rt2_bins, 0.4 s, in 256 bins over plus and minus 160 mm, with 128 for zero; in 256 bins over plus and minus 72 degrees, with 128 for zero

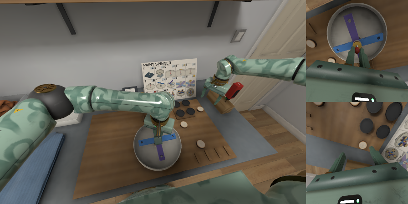R 479 -432 169, -1 0 -100, 86 51 -1, 73. L 332 -83 155, 0 0 -100, 51 86 0, 15. Base. Head -12 47. Camera 127 -17 604, 67 -14 -73, -20 -98 0

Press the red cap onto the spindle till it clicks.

0 128 128 128 128 128 128 85 128 127 127 128 128 128 254 128 128 128 128 128
